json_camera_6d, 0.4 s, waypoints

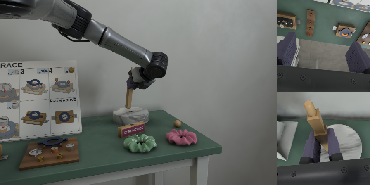R -28 -35 926, -56 38 74, 81 5 59, 17. L -641 -146 620, 1 98 18, 95 -7 30, 94. Camera 298, -1 -98 -18
{"right": {"position": [-0.028, -0.035, 0.926], "rotation": [-0.182, -0.925, 0.334, 0.807, 0.054, 0.588], "gripper": 0.017}, "left": {"position": [-0.641, -0.146, 0.620], "rotation": [-0.302, -0.173, 0.937, 0.953, -0.066, 0.295], "gripper": 0.094}}

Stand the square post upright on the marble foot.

{"right": {"position": [-0.027, -0.025, 0.929], "rotation": [-0.318, -0.930, 0.186, 0.745, -0.123, 0.655], "gripper": 0.000}, "left": {"position": [-0.641, -0.145, 0.621], "rotation": [-0.302, -0.172, 0.938, 0.953, -0.065, 0.295], "gripper": 0.094}}
